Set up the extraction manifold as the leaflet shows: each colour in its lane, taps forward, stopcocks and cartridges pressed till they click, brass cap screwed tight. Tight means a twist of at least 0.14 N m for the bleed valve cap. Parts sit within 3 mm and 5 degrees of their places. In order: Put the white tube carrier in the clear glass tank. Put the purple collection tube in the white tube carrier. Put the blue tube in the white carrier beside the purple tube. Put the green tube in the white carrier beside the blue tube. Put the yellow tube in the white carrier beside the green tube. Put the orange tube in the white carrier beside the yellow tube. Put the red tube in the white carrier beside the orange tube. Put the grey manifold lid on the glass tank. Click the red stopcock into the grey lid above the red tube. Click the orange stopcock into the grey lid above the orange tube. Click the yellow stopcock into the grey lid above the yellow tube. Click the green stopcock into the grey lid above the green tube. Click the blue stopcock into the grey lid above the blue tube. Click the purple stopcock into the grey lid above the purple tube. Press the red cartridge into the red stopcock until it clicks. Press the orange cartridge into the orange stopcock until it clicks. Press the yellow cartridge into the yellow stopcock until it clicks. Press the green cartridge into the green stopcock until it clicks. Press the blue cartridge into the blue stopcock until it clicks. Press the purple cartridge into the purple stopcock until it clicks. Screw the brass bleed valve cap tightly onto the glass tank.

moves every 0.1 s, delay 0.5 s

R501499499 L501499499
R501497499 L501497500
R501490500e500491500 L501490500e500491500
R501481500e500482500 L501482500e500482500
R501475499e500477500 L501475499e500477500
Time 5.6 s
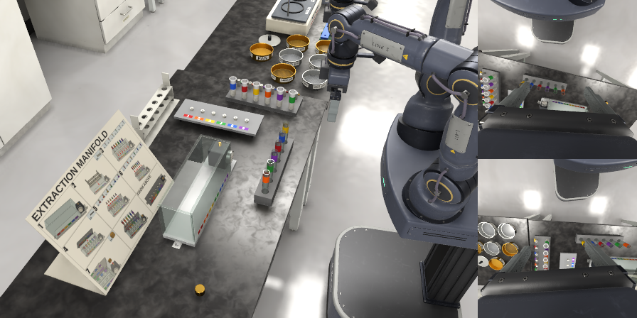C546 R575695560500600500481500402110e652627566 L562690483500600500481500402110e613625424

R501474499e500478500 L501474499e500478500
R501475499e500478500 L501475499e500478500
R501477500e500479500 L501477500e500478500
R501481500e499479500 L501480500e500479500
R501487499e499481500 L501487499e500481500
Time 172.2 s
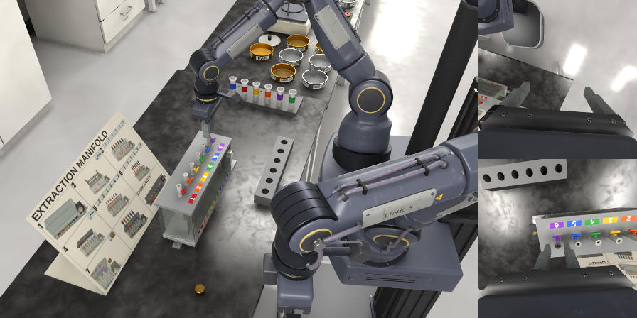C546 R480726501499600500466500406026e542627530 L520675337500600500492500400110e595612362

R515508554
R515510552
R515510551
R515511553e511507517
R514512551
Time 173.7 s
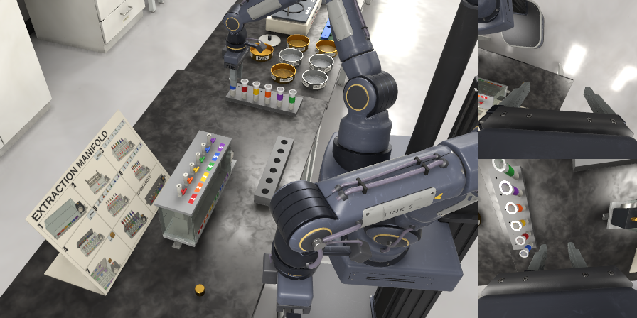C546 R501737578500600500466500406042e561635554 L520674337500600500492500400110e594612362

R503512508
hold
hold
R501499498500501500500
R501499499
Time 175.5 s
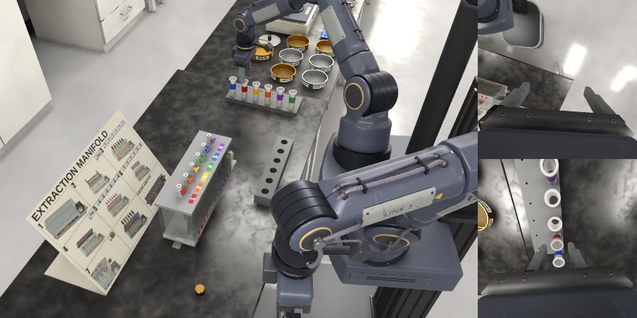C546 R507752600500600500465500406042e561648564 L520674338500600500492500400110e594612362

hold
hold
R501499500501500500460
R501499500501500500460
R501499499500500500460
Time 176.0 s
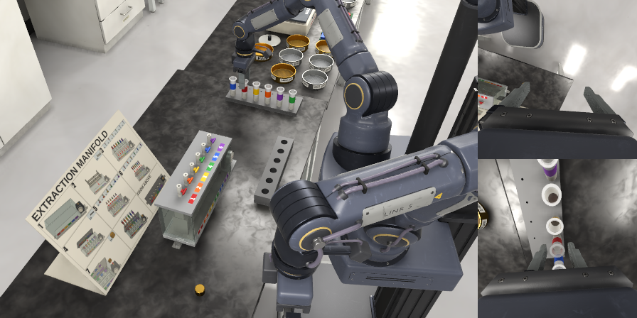C546 R507759600500600500465500406042e559653565 L520674338500600500492500400110e594612362

hold
R501499499500500500467
hold
hold
hold
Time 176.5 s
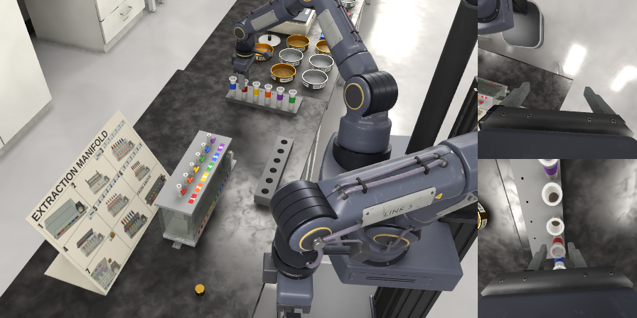C546 R507759600500600500465500406034e559653565 L520674338500600500492500400110e594612362

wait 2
R501485500
R501471500
R501458499
R500452498
R498455492500497500500
R496462484500495500500
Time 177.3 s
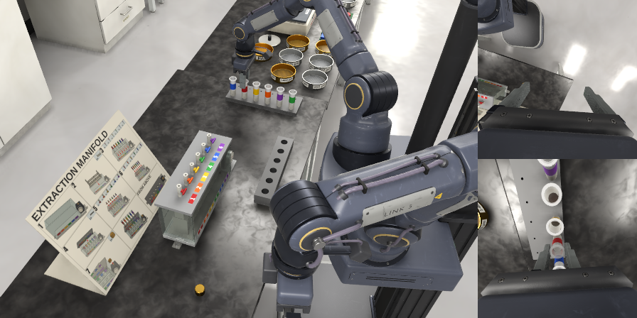C546 R507757600500600500465500406027e559651565 L520674338500600500492500400110e594612362

R493467470499491500500
R489470459499488500500
R486474452500486500500e504481484
R486478451500485500500e503484486
R487480450500485500500e501486486
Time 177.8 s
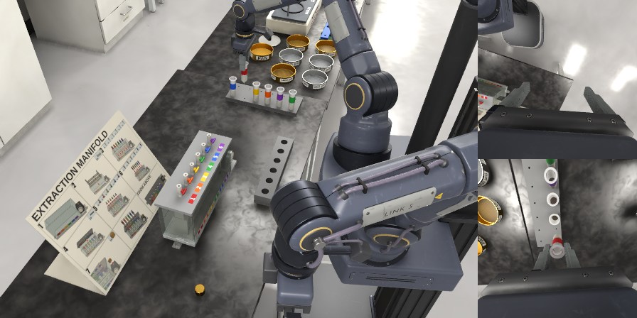C546 R506735597500600501468501405027e563639558 L520674338500600500492500400110e594612362

R486481449500485500500
R485483448500484500500
R486484448499484500500
R486485447499484500500
R486486448500484500500
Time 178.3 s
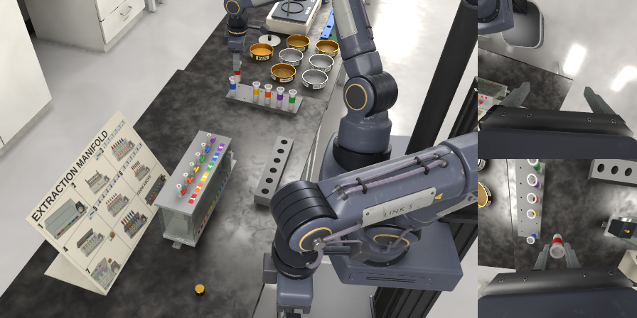C546 R499722573499600501493501400027e565629550 L520674338500600500492500400110e594612362

R485487448500484500500
R486488448500485500500
R485489447499484500500
R485489447499484500500e481504493
R485489447500484500500e479506492
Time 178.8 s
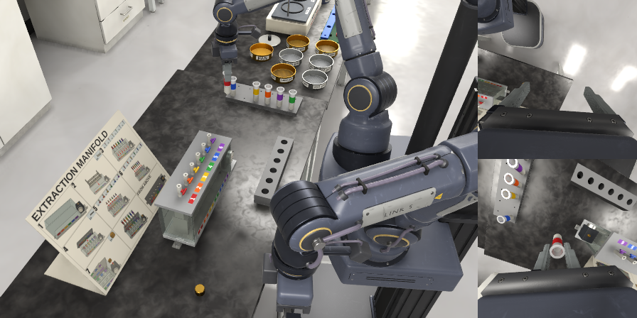C546 R490714545499600500522501403027e563624543 L520674337500600500492500400110e594612362

R486491447500484500500
R486491447500484500500
R485492447500484500500
R485493447500484500500
R485494447499484500500
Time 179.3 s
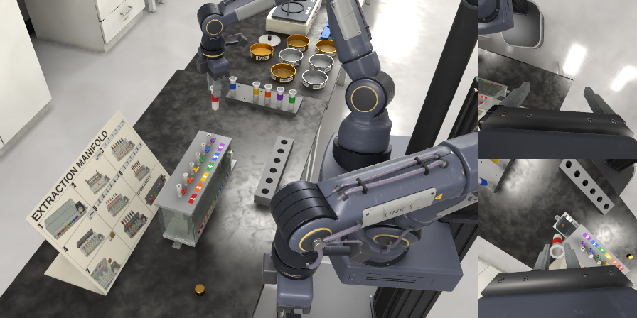C546 R482709517500600500549500413027e553625538 L520675337500600500492500400110e594612362

R485494447499484501500
R485496447500484501500e470514475
R485498448500484501500
R485500448500484500500
R486503448500484500500
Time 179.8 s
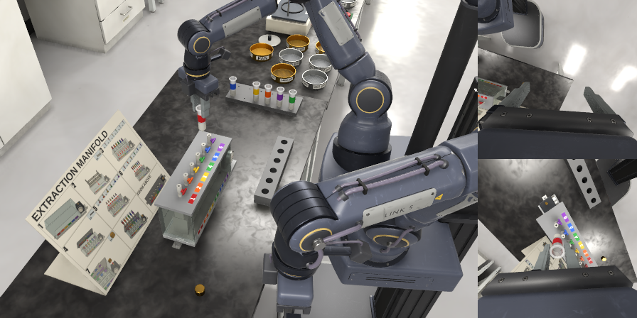C546 R473705489500600500573500431027e539629529 L520675337500600500492500400110e595612362

R487507451499485501500
R490512465499489501500
R494514478500493501500
R498510491
hold
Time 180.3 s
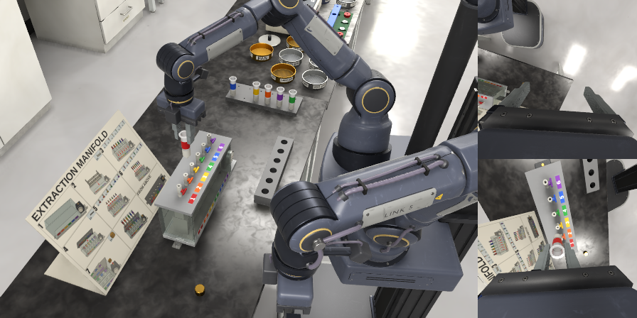C546 R465704461500600500590500456027e524637512 L520675337500600500492500400110e595612362

R501499501499500500500
hold
hold
L501499501
hold
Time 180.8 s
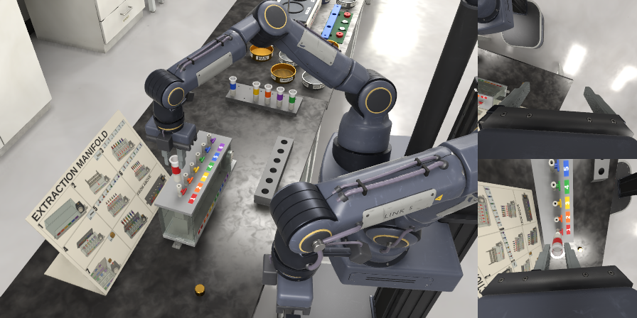C546 R461710450499600500594501466027e518642503 L520675337500600500492500400110e595612362

R502500502
hold
R501499502
hold
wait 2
R502502501
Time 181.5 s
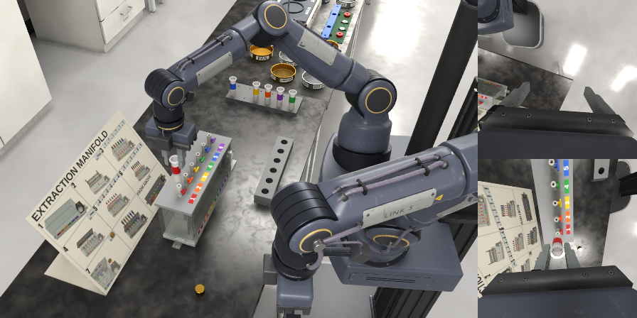C546 R461710450500600500594500467027e518642504 L520675337500600500492500400110e595612362

R502504501
R501505500501500500500
R501505500
R501506500
R501506501
R501506501
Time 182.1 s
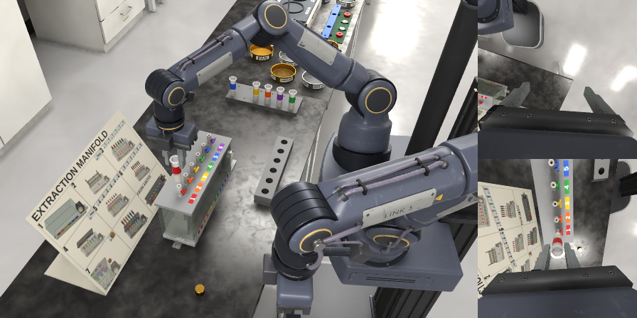C546 R462711450500600500594500467027e518643504 L520675337500600500492500400110e595612362

R501507501
R501509501
R501510501
R501509501
hold
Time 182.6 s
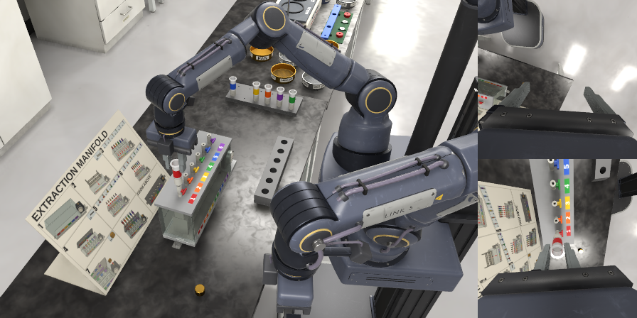C546 R461713450500600500594500467027e518644503 L520674337500600500492500400110e595612362

hold
R502502501
R502499501
R502498501
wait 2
R501498502
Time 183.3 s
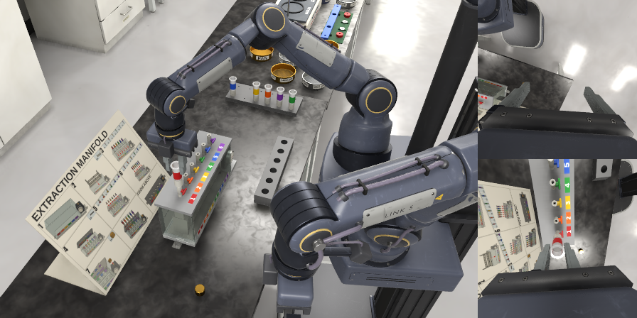C546 R461715450500600500594501467027e517644503 L520675337500600500492500400110e594612362

R501498502500500500510
hold
hold
hold
hold
hold
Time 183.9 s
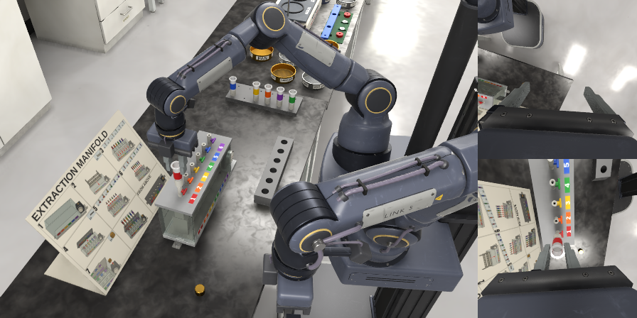C546 R462715450500600500594500467027e518644504 L520675337500600500492500400110e595612362

R501486500e500500500
R501474502
R504471508500502499500
R509476516500505499505
R515485531500510500500
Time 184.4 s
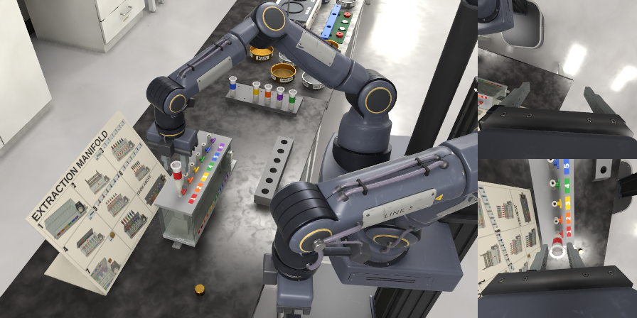C546 R462714450500600500594500467037e518644504 L520675337500600500492500400110e595612362

R521494544499514500500
R525500552500516500500
R526504552500516500500
R525507552500517500500
R525510553500517499500e532488532
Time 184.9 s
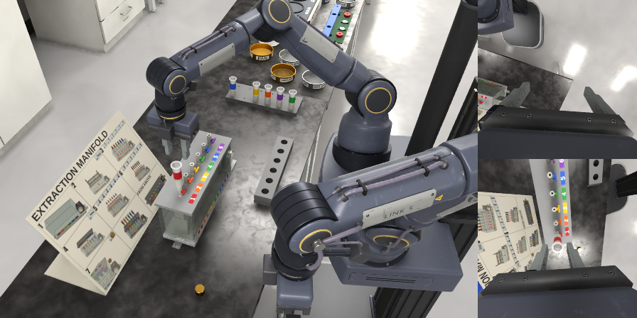C546 R465703456500600500592500460037e523638509 L520675337500600500492500400110e595612362

R525511552500516499500e532490528
R525511551500516500500e533489523
R524511551500516500500
R524513550500516500500
R524514550500516500500
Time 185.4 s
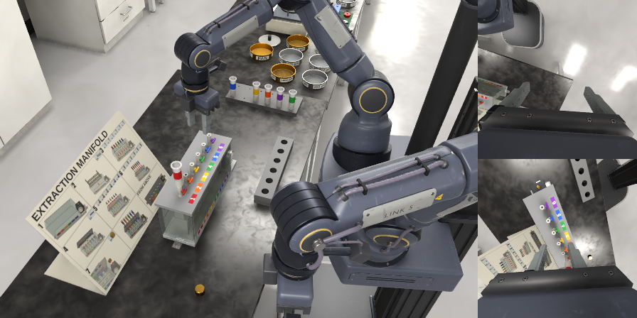C546 R477706484500600500575500434042e540628528 L520675337500600500492500400110e594612362

R524514550500516500500
R524515550500516499500
R524516550500516499500
R524516550500516500500
R524516549500515500500
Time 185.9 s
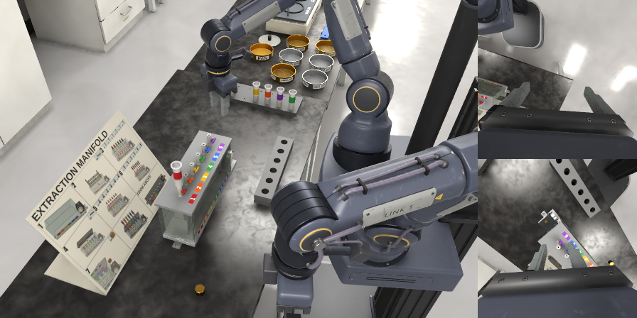C546 R490713511500600500552500415042e557623537 L520674337500600500492500400110e594612362

R524517549501516500500
R524518549501516500500
R524518549500515500500e510505511
R524519549500515500500e508508513
R523520548500515500500e505509514
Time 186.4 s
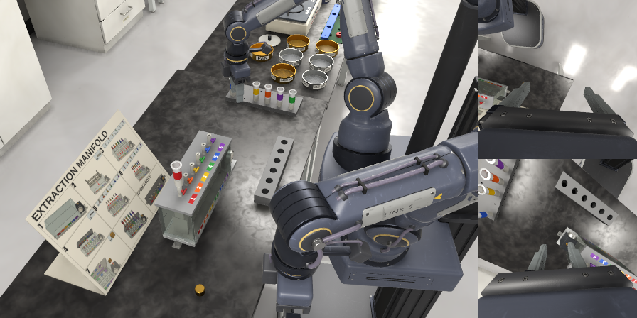C546 R503721537500600499525499403042e568620540 L520674337500600500492500400110e594612362

R523521548501516500500
R523522547501515500500
R523524546501515500500
R521526545500514501500
R520528542500514500500
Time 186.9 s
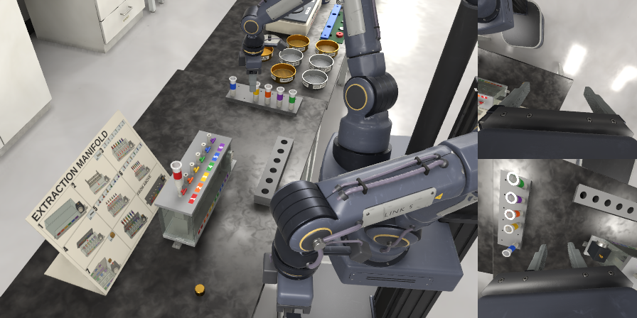C546 R515732563500600499497499400042e573623546 L520674337500600500492500400110e594612362

R515526531501510500500
R510523518501506500500
R505513507
hold
hold
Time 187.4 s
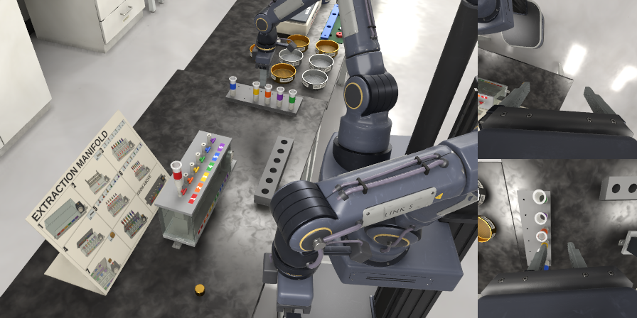C546 R526745587500600499470499405042e573632556 L520674338500600500492500400110e594612362

hold
hold
R500499499
R500499498
hold
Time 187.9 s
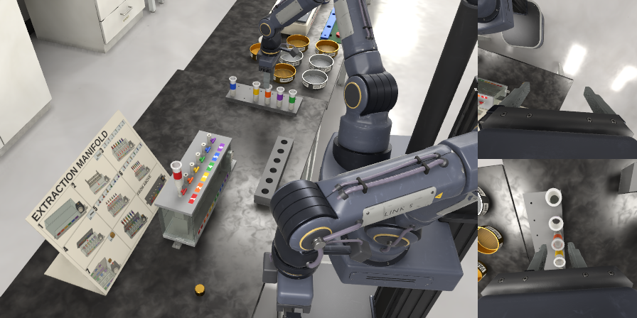C546 R529752592500600500465500406042e572636559 L520674338500600500492500400110e594612362

hold
hold
R501507500
R501515500
R501518501500501501500
R501515501
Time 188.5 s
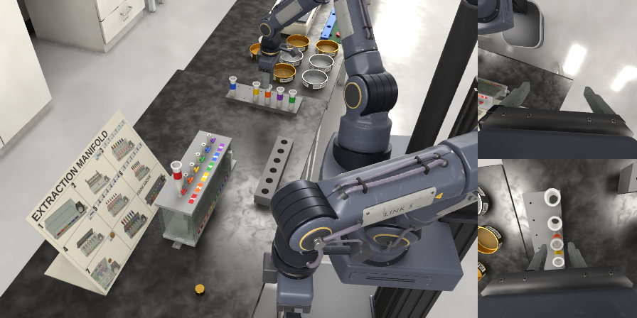C546 R529752591500600500465500406042e572636559 L520674338500600500492500400110e594612362

R501508500
hold
R501500499
R501500499500500500460
R501499500500500500460
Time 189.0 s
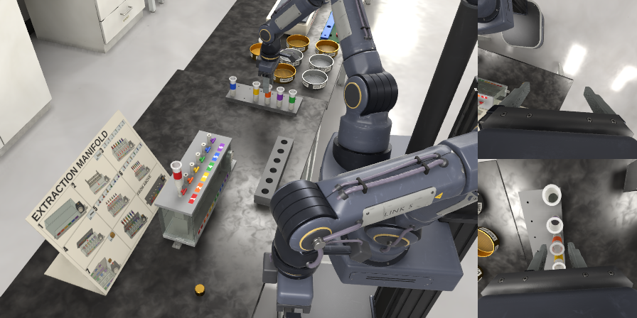C546 R529758592499600500464499407042e570640562 L520674338500600500492500400110e594612362

R501499500500500500460
hold
R501499499500500500471
hold
hold
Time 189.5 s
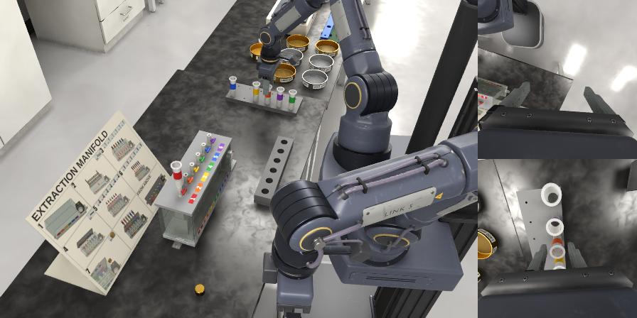C546 R529759592499600500464499407042e570641562 L520674338500600500492500400110e594612362

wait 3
R500486500
R500472500
R501458499e514478486
R501453498500499500500e515476483
R498455493500497500500e512477482
R494461485500495500500
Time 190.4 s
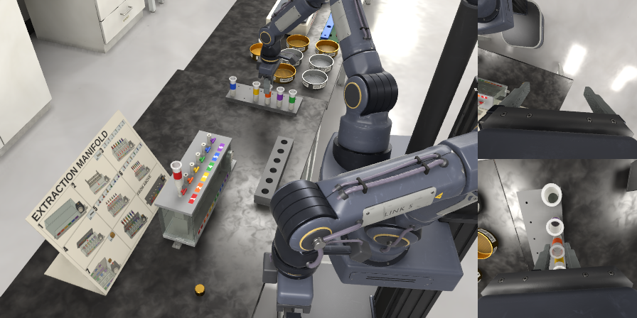C546 R529759592500600500464499407027e570640561 L520674338500600500492500400110e594612362

R488465474500492500500
R483467463500488500500
R482470459500486499500
R481473457500485500500
R479475455499484500500
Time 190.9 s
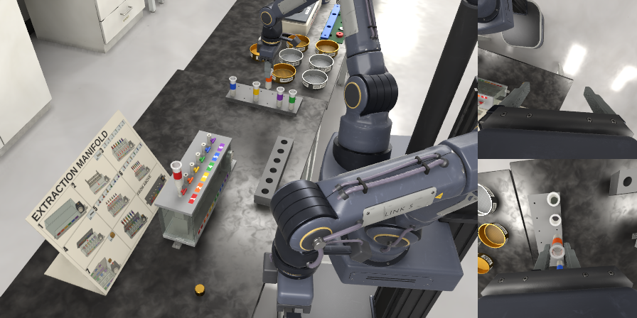C546 R528737590499600500467500406027e576627552 L520674338500600500492500400110e594612362

R479476454499484500500
R479478455499485500500
R479478454500484500500
R479479453500484500500
R479481454500485500500
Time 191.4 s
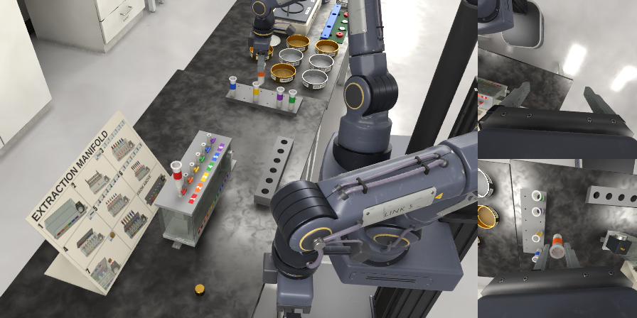C546 R518721570499600500490500400027e578619542 L520674338500600500492500400110e594612362

R479481453499484500500
R479482453499484500500e487504502
R479483454500484500500
R478483454500484500500
R478483452500483500500
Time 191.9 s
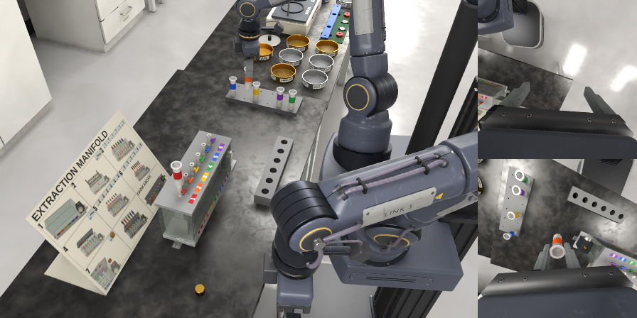C546 R506710546500600500519500402027e576616537 L520674337500600500492500400110e594612362

R478485452499484500500
R478485451499483501500
R478486452500483501500
R478486452500483500500
R478487451500484500500
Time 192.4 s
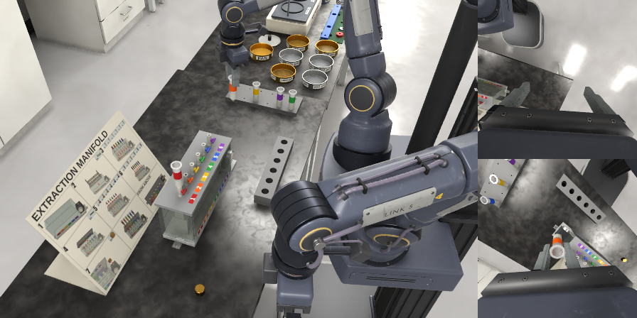C546 R494701521500600500547500412027e566619537 L520674337500600500492500400110e594612362

R479489452500484500500e463515483
R479490452500483501500
R478492451499483501500
R477494451499483501500
R479499454500484500500
